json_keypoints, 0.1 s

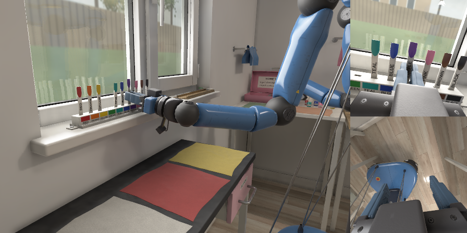R 333 -248 846, 1 5 -100, 6 -100 -5, 87. L 498 637 1040, 94 29 17, 30 -96 0, 11. Base. Camera -218 1093 1163, 71 -66 -23, -68 -73 0
{"right": {"points": [331.6, -253.8, 965.4, 329.3, -194.5, 848.2, 335.8, -301.2, 842.9]}, "left": {"points": [384.9, 602.0, 1020.0, 502.5, 622.0, 1040.4, 493.3, 651.8, 1040.4]}, "base": [0.0, 0.0, 0.000]}

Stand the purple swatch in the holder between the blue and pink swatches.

{"right": {"points": [331.5, -253.8, 965.3, 329.1, -194.5, 848.0, 335.6, -301.2, 842.8]}, "left": {"points": [384.4, 601.3, 1015.7, 501.6, 622.5, 1036.1, 493.1, 650.0, 1036.1]}}
